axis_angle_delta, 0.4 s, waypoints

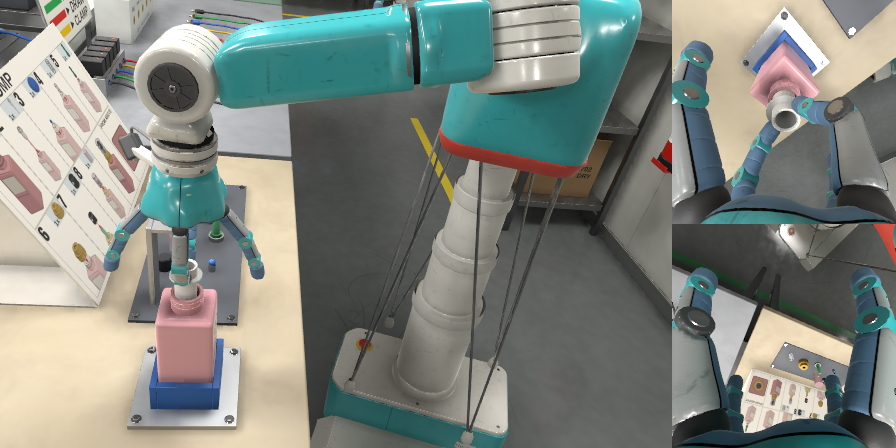R 281 -5 359, 0 0 -100, 0 100 0, 126, tips 0 -73 123, 72 0 123, 0 72 123, -72 0 123. L 354 664 195, 1 0 -100, 32 -95 0, 18, tips 0 18 124, 75 0 122, 0 -14 122, -75 0 122. Base. Camera 136 1101 591, 12 -82 -56, -96 -24 14

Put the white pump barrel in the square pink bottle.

right position: 0.0 0.0 0.0
left position: 0.0 0.1 -0.7; gripper: 0.4; thumb: 0.0 -0.8 -0.3; index: 0.0 0.0 0.0; middle: 0.0 1.1 -0.6; ring: 0.0 0.0 0.0
base: 0.0 0.0 0.0
